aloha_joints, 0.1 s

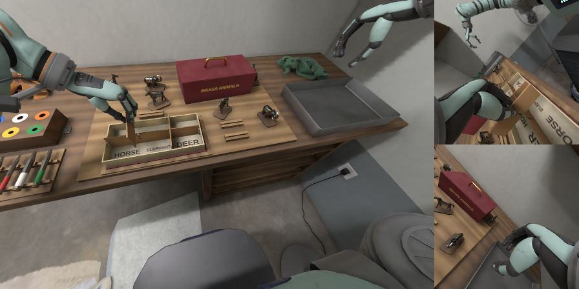R joints 76 116 -37 110 129 -86 50, 470 -409 247, 0 0 -100, 100 0 0, 32, tips 13 17 104, 18 62 105, 4 62 105. L joints 68 49 -19 106 135 -112 11, 485 117 128, 0 -8 -100, -1 100 -8, 0, tips 13 -34 105, 18 -45 105, 4 -44 106. Torso joints 153. Base. Camera 199 -21 400, 52 -18 -84, -24 -97 6
[1.185, 0.852, -0.332, 1.857, 2.355, -1.954, 0.190, 0.00, 0.013, -0.034, 0.105, 0.018, -0.045, 0.105, 0.004, -0.044, 0.106, 1.322, 2.024, -0.647, 1.917, 2.248, -1.493, 0.878, 0.40, 0.013, 0.017, 0.104, 0.018, 0.062, 0.105, 0.004, 0.062, 0.105, 0.153, 0.000, 0.000, 0.000]

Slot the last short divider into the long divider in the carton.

[1.163, 0.849, -0.332, 1.865, 2.339, -1.949, 0.176, 0.00, 0.013, -0.042, 0.102, 0.018, -0.040, 0.103, 0.004, -0.041, 0.104, 1.323, 2.024, -0.647, 1.918, 2.248, -1.493, 0.878, 0.40, 0.013, 0.017, 0.104, 0.018, 0.062, 0.105, 0.004, 0.062, 0.105, 0.153, 0.000, 0.000, 0.000]
